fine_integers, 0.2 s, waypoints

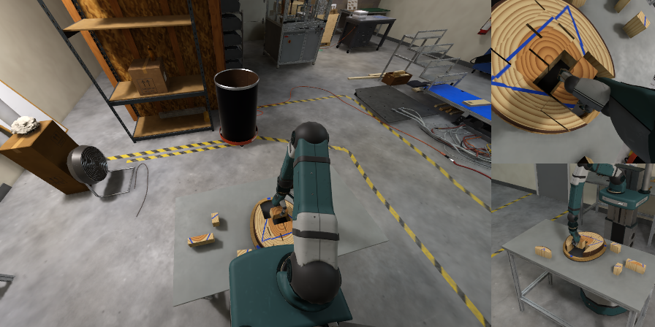R 442 -119 79, 5 -60 -80, -7 80 -60, 0, tips 78 75 77, 23 53 77, 5 52 79. Base. Camera 17 163 976, 65 -8 -76, -12 -99 0
44212,-11915,7895,-1200,29542,-9879,0,7830,7479,7669,2256,5252,7680,494,5230,7931,0,0,0

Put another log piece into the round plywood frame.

44207,-12010,5587,-1204,29527,-9881,0,6556,8175,7566,2240,5293,7695,494,5300,7973,-4,1,0
